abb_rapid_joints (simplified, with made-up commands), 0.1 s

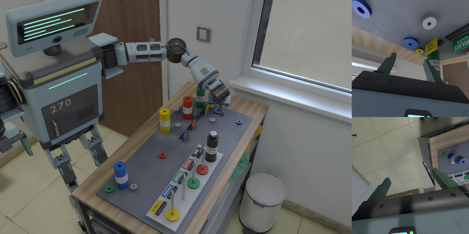R joints 125 68 -80 117 -72 108 -137, 375 -333 359, 9 1 -100, -17 99 0, 110. L joints 109 60 -123 67 75 -92 134, 421 652 98, -38 52 -77, -81 -58 1, 72. Torso joints 490. Base. Camera 1141 -373 1025, -55 54 -64, 70 72 0
T_ROB_R: MoveAbsJ [125.1,67.6,-80.0,117.3,-72.5,108.0,-136.6], v10, fine, tool0;
T_ROB_R: g_MoveTo 110.0;
T_ROB_L: MoveAbsJ [109.0,60.0,-122.9,66.6,74.5,-92.1,134.3], v10, fine, tool0;
T_ROB_L: g_MoveTo 71.6;
Set_torso [489.7];
Set_base [0.0,0.0,0.0];

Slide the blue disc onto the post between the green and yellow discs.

T_ROB_R: MoveAbsJ [125.1,67.6,-80.1,117.2,-72.5,108.0,-136.7], v10, fine, tool0;
T_ROB_L: MoveAbsJ [103.8,59.0,-121.9,57.2,77.4,-89.9,133.9], v400, fine, tool0;
